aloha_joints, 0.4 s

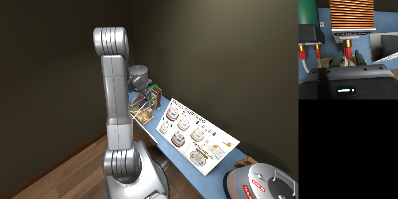R joints 25 44 101 -41 39 82, 432 -333 908, -13 -40 -91, -95 -22 22, 42. Torso joints 484. Base. Camera -97 -40 1528, 61 -34 -72, -48 -88 0
[0.442, 0.766, 1.756, -0.708, 0.686, 1.435, 0.38, 0.484, 0.000, 0.000, 0.000]

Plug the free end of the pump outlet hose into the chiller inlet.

[0.375, 0.667, 1.761, -0.604, 0.753, 1.391, 0.38, 0.484, 0.000, 0.000, 0.000]
